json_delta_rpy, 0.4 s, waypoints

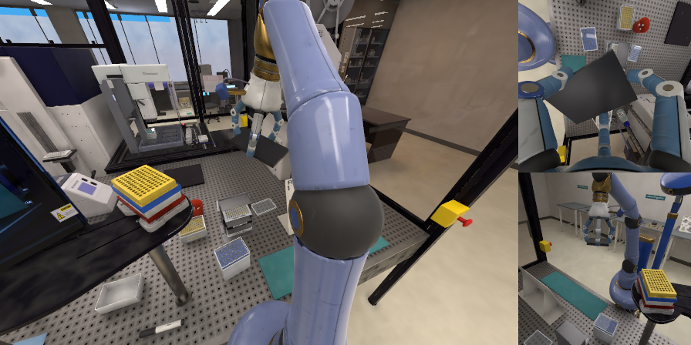R 414 -27 585, 22 14 -96, 89 -42 14, 91, tips 0 -58 146, 41 21 146, -49 27 146. Base. Camera 21 117 765, 76 -31 -57, -38 -92 0

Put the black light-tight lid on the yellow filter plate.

{"arm": {"position": {"x": 0.3, "y": 0.5, "z": -0.3}, "rotation": {"roll": -0.1, "pitch": 0.0, "yaw": 0.0}, "grip": 0.53, "thumb": {"thumb_x": -1.0, "thumb_y": 13.9, "thumb_z": -0.1}, "index": {"index_x": -2.4, "index_y": -1.7, "index_z": -0.1}, "middle": {"middle_x": 14.7, "middle_y": -15.7, "middle_z": -1.9}}, "base": {"forward": 6.8, "left": 90.6, "turn_left": 0.2}}
